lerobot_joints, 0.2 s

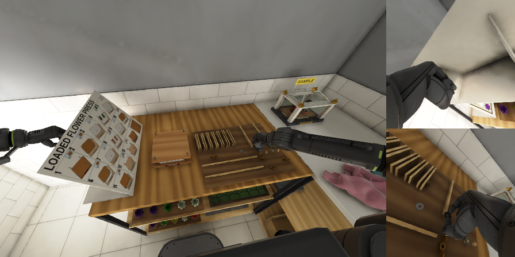R joints 89 84 -117 116 39 -45 69, 460 -390 867, 0 0 -100, 98 -19 0, 6, tips 14 24 91, 16 49 92, 5 37 55, -8 35 50, -18 34 45. L joints 73 68 -82 56 151 -70 -91, 548 432 969, 20 -34 -92, -46 80 -39, 0, tips 17 -37 68, 15 -40 104, 5 -37 63, -9 -34 56, -19 -33 51. Torso joints 725. Base. Head -10 46. Camera 132 -14 1397, 69 -12 -72, -17 -99 0
{"right_j1.pos": 89.5, "right_j2.pos": 83.5, "right_j3.pos": -117.0, "right_j4.pos": 116.1, "right_j5.pos": 38.8, "right_j6.pos": -45.1, "right_j7.pos": 69.2, "right_grip.pos": 8, "right_thumb_x.pos": 14.5, "right_thumb_y.pos": 24.3, "right_thumb_z.pos": 90.7, "right_index_x.pos": 15.7, "right_index_y.pos": 48.5, "right_index_z.pos": 92.4, "right_middle_x.pos": 5.5, "right_middle_y.pos": 37.3, "right_middle_z.pos": 55.5, "right_ring_x.pos": -7.9, "right_ring_y.pos": 34.6, "right_ring_z.pos": 49.9, "right_little_x.pos": -17.7, "right_little_y.pos": 34.3, "right_little_z.pos": 45.4, "left_j1.pos": 72.7, "left_j2.pos": 68.4, "left_j3.pos": -82.1, "left_j4.pos": 56.2, "left_j5.pos": 151.1, "left_j6.pos": -69.8, "left_j7.pos": -90.9, "left_grip.pos": 0, "left_thumb_x.pos": 17.3, "left_thumb_y.pos": -37.2, "left_thumb_z.pos": 67.9, "left_index_x.pos": 14.9, "left_index_y.pos": -39.7, "left_index_z.pos": 104.4, "left_middle_x.pos": 4.8, "left_middle_y.pos": -36.8, "left_middle_z.pos": 63.1, "left_ring_x.pos": -8.7, "left_ring_y.pos": -33.8, "left_ring_z.pos": 55.6, "left_little_x.pos": -18.7, "left_little_y.pos": -32.6, "left_little_z.pos": 50.6, "t1.pos": 725.2, "forward.pos": 0.0, "left.pos": 0.0, "turn_left.pos": 0.0, "pan.pos": -9.8, "tilt.pos": 45.7}

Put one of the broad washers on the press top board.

{"right_j1.pos": 92.6, "right_j2.pos": 77.2, "right_j3.pos": -119.1, "right_j4.pos": 118.0, "right_j5.pos": 38.2, "right_j6.pos": -48.9, "right_j7.pos": 73.6, "right_grip.pos": 3, "right_thumb_x.pos": 15.2, "right_thumb_y.pos": 26.1, "right_thumb_z.pos": 89.5, "right_index_x.pos": 16.4, "right_index_y.pos": 43.8, "right_index_z.pos": 89.7, "right_middle_x.pos": 5.5, "right_middle_y.pos": 37.3, "right_middle_z.pos": 55.4, "right_ring_x.pos": -8.0, "right_ring_y.pos": 34.6, "right_ring_z.pos": 49.6, "right_little_x.pos": -17.1, "right_little_y.pos": 33.6, "right_little_z.pos": 46.2, "left_j1.pos": 72.7, "left_j2.pos": 68.4, "left_j3.pos": -82.1, "left_j4.pos": 56.3, "left_j5.pos": 151.0, "left_j6.pos": -69.8, "left_j7.pos": -90.8, "left_grip.pos": 1, "left_thumb_x.pos": 17.3, "left_thumb_y.pos": -37.3, "left_thumb_z.pos": 68.0, "left_index_x.pos": 14.8, "left_index_y.pos": -39.6, "left_index_z.pos": 105.0, "left_middle_x.pos": 4.8, "left_middle_y.pos": -36.8, "left_middle_z.pos": 63.0, "left_ring_x.pos": -8.7, "left_ring_y.pos": -33.8, "left_ring_z.pos": 55.6, "left_little_x.pos": -18.7, "left_little_y.pos": -32.6, "left_little_z.pos": 50.6, "t1.pos": 724.7, "forward.pos": 0.0, "left.pos": 0.1, "turn_left.pos": 0.0, "pan.pos": -9.8, "tilt.pos": 45.7}
